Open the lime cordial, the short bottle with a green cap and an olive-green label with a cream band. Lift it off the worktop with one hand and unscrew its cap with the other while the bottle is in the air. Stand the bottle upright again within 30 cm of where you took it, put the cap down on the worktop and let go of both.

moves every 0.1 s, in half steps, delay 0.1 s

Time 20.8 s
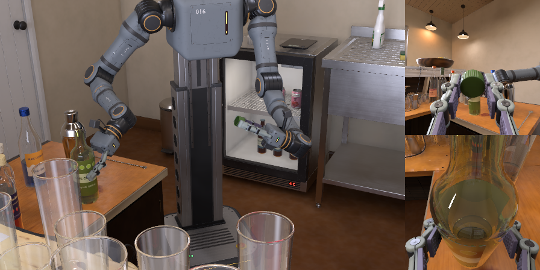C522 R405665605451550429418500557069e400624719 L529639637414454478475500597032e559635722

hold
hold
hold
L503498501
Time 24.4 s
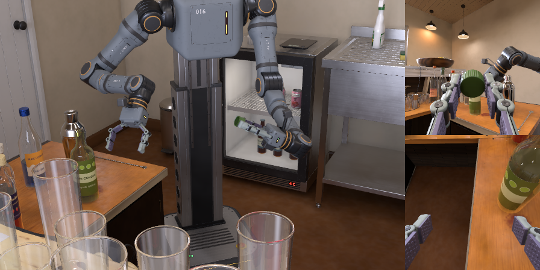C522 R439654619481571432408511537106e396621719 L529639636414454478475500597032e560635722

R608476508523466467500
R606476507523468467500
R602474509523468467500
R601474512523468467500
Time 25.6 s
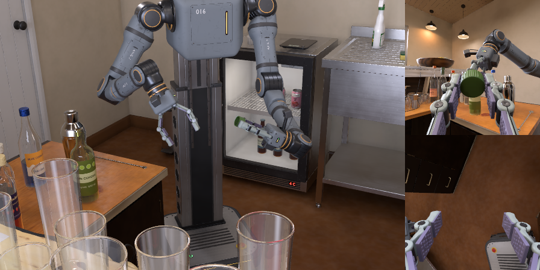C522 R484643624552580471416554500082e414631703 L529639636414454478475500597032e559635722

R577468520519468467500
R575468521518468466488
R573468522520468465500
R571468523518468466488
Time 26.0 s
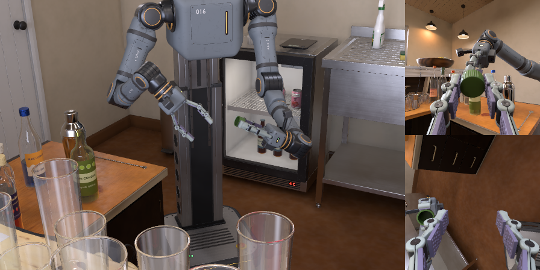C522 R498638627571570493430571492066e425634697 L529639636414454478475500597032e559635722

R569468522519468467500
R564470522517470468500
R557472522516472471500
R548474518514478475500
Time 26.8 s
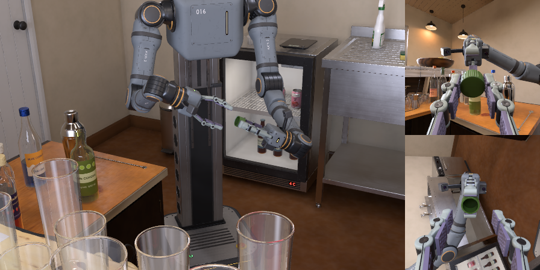C522 R514631632585547522454588489057e440635691 L529639636414454478475500597032e559635722

hold
hold
R516508505
R534518509
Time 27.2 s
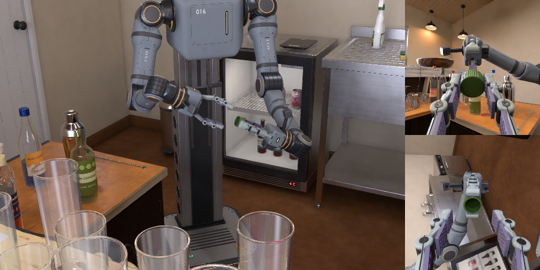C522 R514631632586547522455588489057e441635691 L529639636414454478475500597032e559635722

R549526515
R553528515
R546522514
R535516511
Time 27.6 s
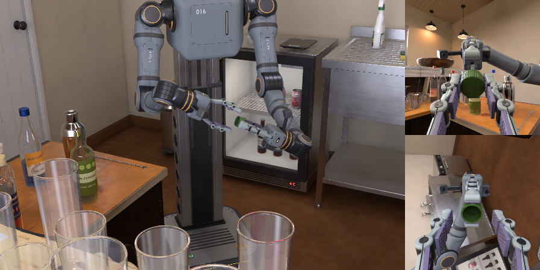C522 R521635634586547522455588489057e448637694 L530639636414454478475500597032e559635722

R521510509
hold
hold
R501498502500500500460
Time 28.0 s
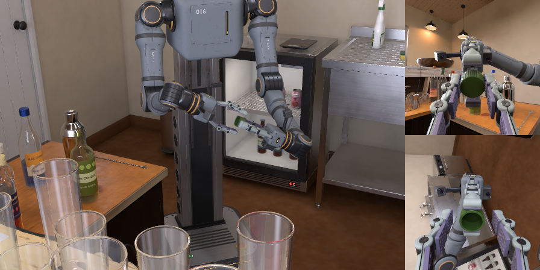C522 R525637635586547522455588489057e453638696 L530639636414454478475500597032e559635722

R501498502500500500460
R501498502500500500460
hold
R498498501499500498460
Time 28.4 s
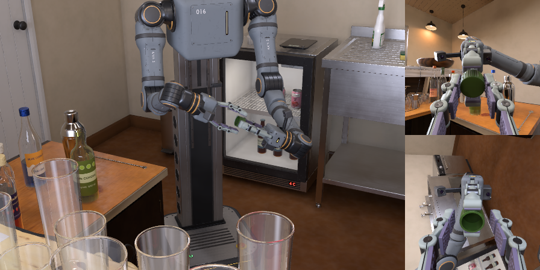C522 R525637635586547522455588489046e453638696 L530639636414454478475500597032e559635722

R498498501499500498461 L499498503
hold
R499498503500500500500
hold
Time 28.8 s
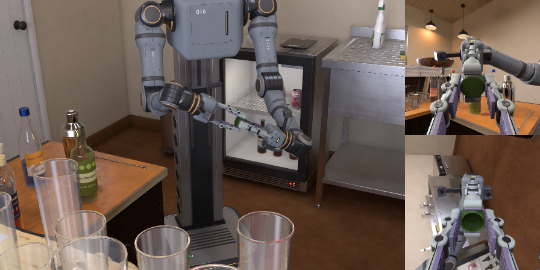C522 R525637635586546522455589489032e453638696 L529639636414454478475500597032e559635722

hold
hold
L499498503500500500525
hold
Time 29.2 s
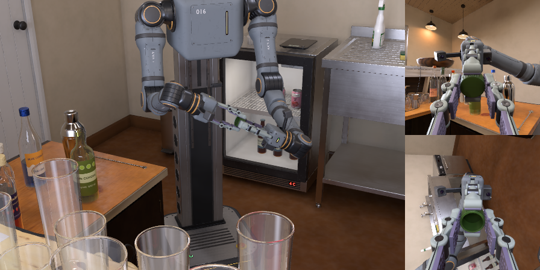C522 R525637635586547522455588489032e453638696 L529639636414454478475500597032e559635722

hold
hold
hold
hold
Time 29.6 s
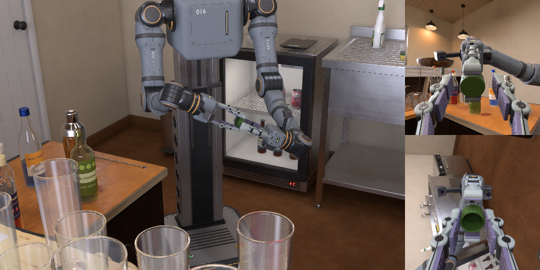C522 R525637635586546522455589489032e453638696 L529639636414454478475500597057e559635722

L510502506
L528512510
R488498499499500503500 L551524516
R468500495498500508500 L569534520
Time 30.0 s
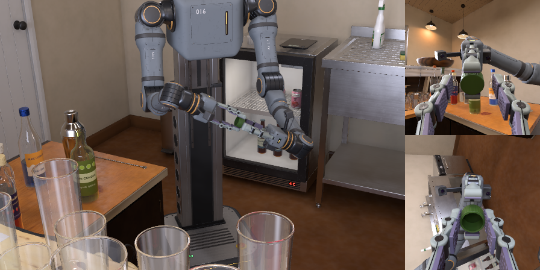C522 R525637635586546522455589489032e453638696 L532641637414454478476500597057e560635722

R437510493493500517500 L572536520
R407528491490500528500 L562530519
R383546490487498539500 L542520514
R369558488487498543500 L523508508
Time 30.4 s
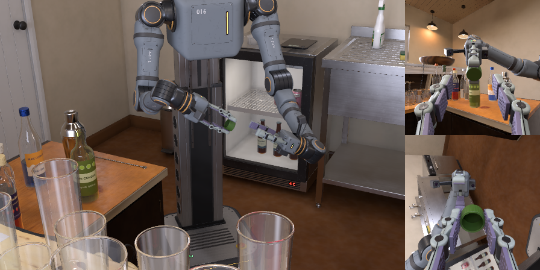C522 R515639633581556520446583486032e446637694 L543646639414454478475500597057e567632719

R363562489486498546500
R361564490487498548500
R360566493487498548500
R360564493487498548500
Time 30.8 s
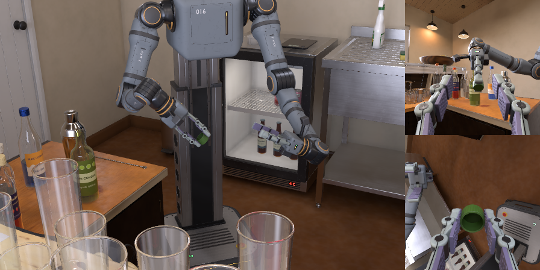C522 R493650631564575516427566480032e431635694 L545647640414454478475500597057e570630717

R360564493487498548500
R360562493489498547500
R360562493489498547500
R358562494489498547500
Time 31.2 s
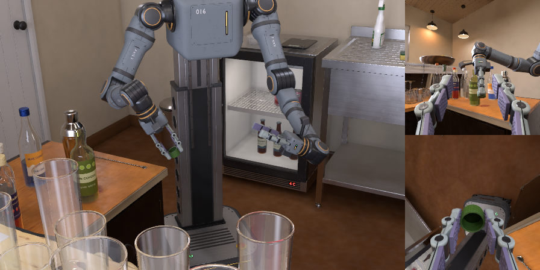C522 R470660630543590511414544475032e418631697 L545647640414454478475500597057e570630717

R360560493487498548500
R364556496486498546500
R376554496487498543500
R390552498489498540500
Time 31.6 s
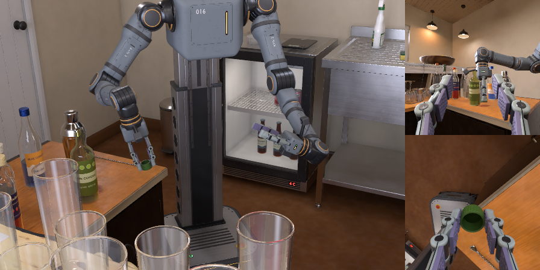C522 R448670629519598505406519472032e408626700 L544647640414454478475500597057e570630717

R413554499492498532500
R439556501494498523500
R465554503496498514500
R484548504498498508500
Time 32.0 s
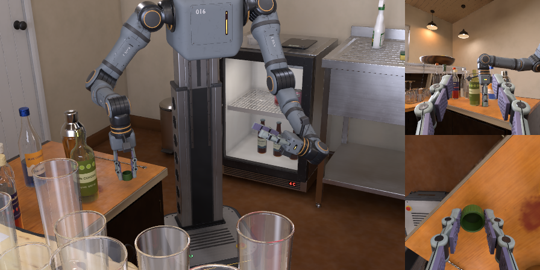C522 R434679628502600501404503471032e405624704 L544647640414454478475500597057e570630717

R495534503
R497520504
hold
hold
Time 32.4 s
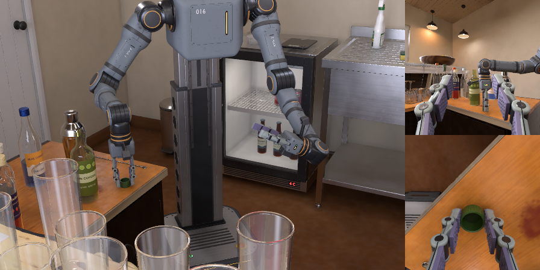C522 R433685628500600500405500470032e407627705 L544647640414454478475500597057e570630717

hold
hold
R501498502500500500500
hold
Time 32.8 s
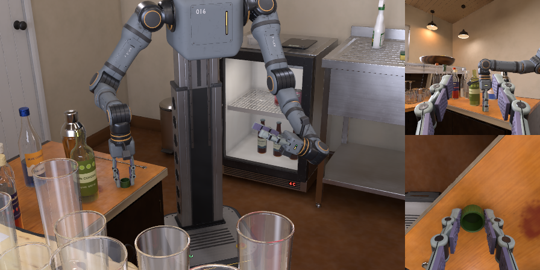C522 R433685628500600500405500470032e407627705 L544647640414454478475500597057e570630717

hold
hold
hold
hold
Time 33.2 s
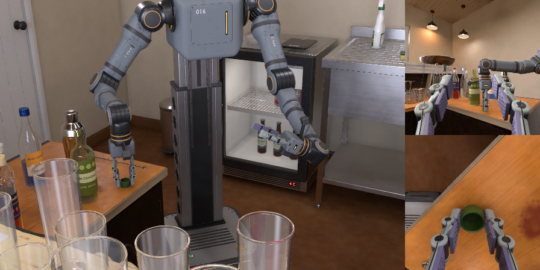C522 R433685628500600500405500470032e407627705 L544647640414454478475500597057e570630717

hold
hold
R501498502500500500525
hold
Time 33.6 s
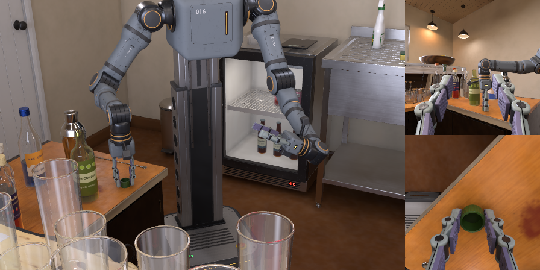C522 R433685628500600500405500470032e407627705 L544647640414454478475500597057e570630717

hold
hold
hold
hold
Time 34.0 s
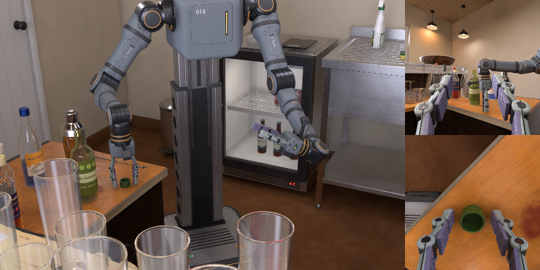C522 R433685628500600500405500470058e407627705 L544647640414454478475500597057e570630717

R499494503
R499480503
R499460503
R502432504
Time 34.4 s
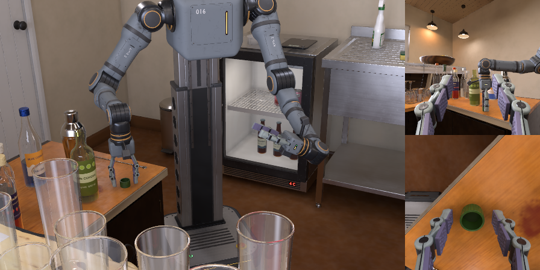C522 R433683628500600500405500470057e407627705 L544647640414454478475500597057e570630717

R502412504
R501400502
R499400503
R499416503
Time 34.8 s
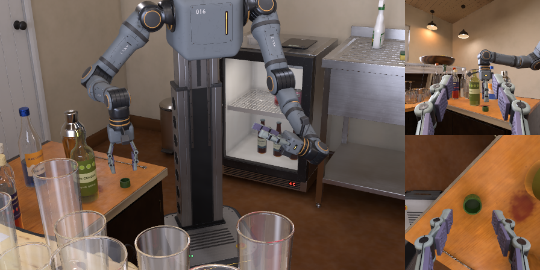C522 R433670628500600500405500470057e401621703 L544647640414454478475500597057e570630717

R499436503
R502462504
hold
R502492504
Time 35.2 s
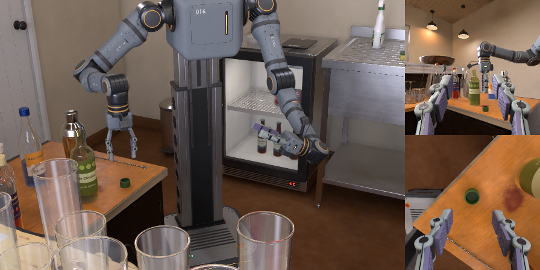C522 R433660628500600500405500470057e396614700 L544647640414454478475500597057e570630717

hold
hold
hold
hold
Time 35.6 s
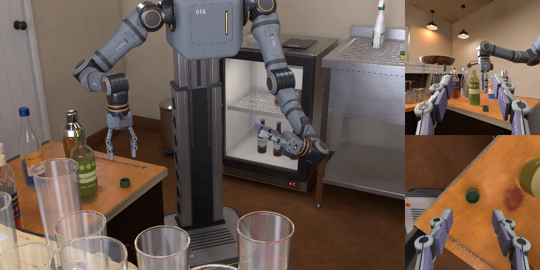C522 R433660628500600500405500470057e396614700 L544647640414454478475500597057e570630717

hold
hold
hold
hold
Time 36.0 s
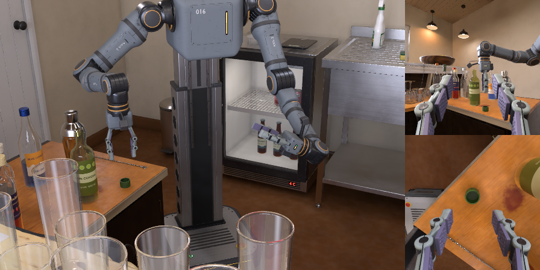C522 R433660628500600500405500470057e396614700 L544647640414454478475500597057e570630717

hold
hold
hold
hold
